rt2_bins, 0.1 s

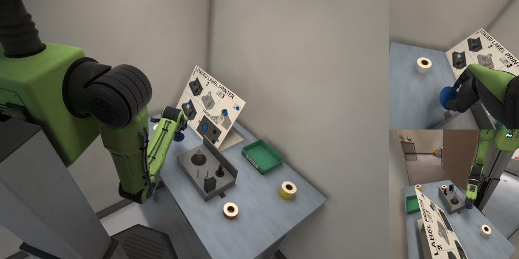R 454 -123 129, 0 0 -100, 99 10 0, 15, tips 16 24 124, 16 65 126, 6 44 67, -10 41 59. Base. Camera -237 -423 859, 70 22 -68, 31 -95 1

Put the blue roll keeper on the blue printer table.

0 128 130 111 128 128 129 254 128 129 128 128 127 128 128 128 128 128 128 129 128 128 128
